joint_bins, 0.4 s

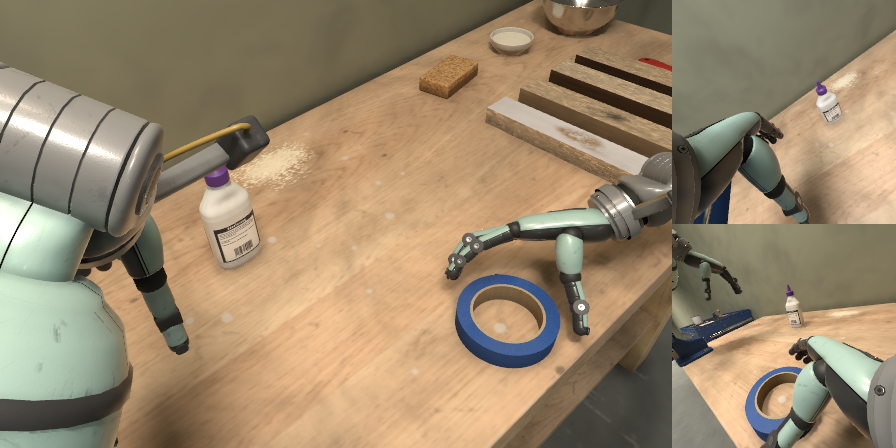R joints 7 59 -22 128 85 -39 27, 402 -128 34, -20 75 -63, 93 34 10, 96, tips 15 -27 115, 21 120 115, 4 120 116, -13 121 113. L joints 67 40 -39 118 52 -110 51, 537 200 207, 0 0 -100, -100 0 0, 96, tips 15 12 123, 21 -106 124, 4 -106 125, -13 -107 122. Torso joints 384. Camera 218 233 522, 59 -42 -69, -63 -77 -7

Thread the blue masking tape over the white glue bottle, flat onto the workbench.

128 122 122 128 119 129 131 255 128 128 128 128 128 128 128 128 128 128 128 128 128 128 128 128 128 128 128 255 128 128 128 128 128 128 128 128 128 128 128 128 128
